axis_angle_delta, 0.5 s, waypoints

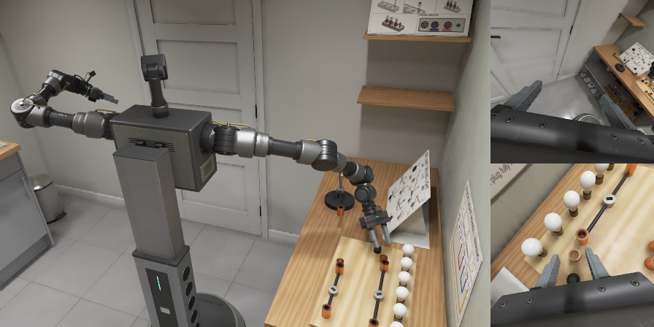R 183 -863 91, -50 -44 -74, -66 75 0, 48. L 389 508 519, 59 -59 -56, -64 -76 13, 110. Base. Camera -1117 -815 1186, 80 33 -50, 35 -94 -5

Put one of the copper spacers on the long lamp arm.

right position: -1.6 -1.3 -5.7; rotation: 0.27 0.17 0.95 0.1
left position: 0.0 0.0 0.0
base: 0.0 0.0 0.0
